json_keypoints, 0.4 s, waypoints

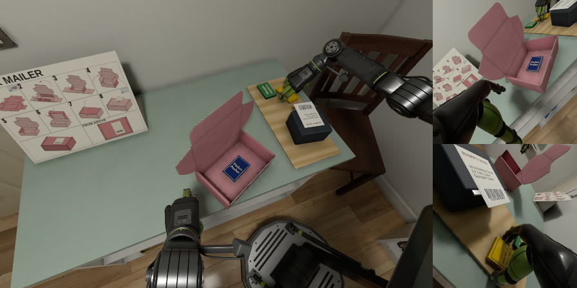R 548 -435 825, 21 -5 -98, 23 97 0, 74, tips 15 2 124, 23 92 126, 6 91 125, -10 40 66, -21 39 60. L 439 217 935, 0 0 -100, -81 58 0, 96, tips 15 13 123, 24 -104 125, 6 -106 126, -10 -40 66, -22 -39 60. Base. Camera 344 233 1471, 35 -35 -87, -71 -71 0
{"right": {"points": [523.2, -428.8, 942.0, 537.5, -480.6, 824.8, 559.2, -388.9, 824.8], "thumb": [15.2, 2.5, 124.3], "index": [23.4, 92.2, 125.7], "middle": [6.1, 91.2, 125.4], "ring": [-9.7, 40.1, 66.0], "little": [-21.1, 38.8, 59.6]}, "left": {"points": [439.7, 217.6, 1055.2, 392.3, 251.0, 935.2, 486.6, 183.4, 935.2], "thumb": [15.4, 12.6, 122.9], "index": [23.7, -103.6, 125.0], "middle": [6.3, -106.5, 125.8], "ring": [-9.7, -40.0, 66.0], "little": [-21.6, -39.3, 59.7]}, "base": [0.0, 0.0, 0.000]}

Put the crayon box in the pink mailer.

{"right": {"points": [523.3, -428.1, 941.4, 540.1, -469.4, 824.3, 556.8, -399.1, 824.2], "thumb": [15.3, 14.8, 124.3], "index": [23.4, 81.7, 125.7], "middle": [6.1, 78.8, 125.4], "ring": [-9.7, 39.8, 66.0], "little": [-20.5, 38.8, 59.7]}, "left": {"points": [439.8, 217.5, 1055.1, 392.4, 250.8, 935.1, 486.7, 183.3, 935.1], "thumb": [15.4, 12.6, 123.0], "index": [23.6, -105.5, 124.6], "middle": [6.4, -106.7, 125.8], "ring": [-9.8, -40.0, 66.5], "little": [-21.5, -39.3, 59.6]}, "base": [0.0, 0.3, 0.000]}
